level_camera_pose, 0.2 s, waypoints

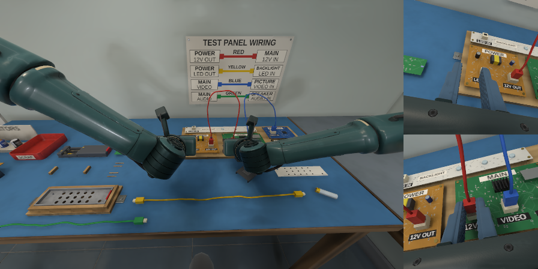R 122 333 444, -2 44 90, 100 0 3, 16. L -72 281 385, -2 45 89, 100 0 2, 26. Base. Head 0 34. Camera 1184, 0 56 83, 100 0 0
R530583361498544590600500503016 L482570346498545589600500502026 B500500500 E500500

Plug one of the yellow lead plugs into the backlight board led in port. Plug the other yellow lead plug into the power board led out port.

R531586361498546589600500502000 L482570347498545589600500502026
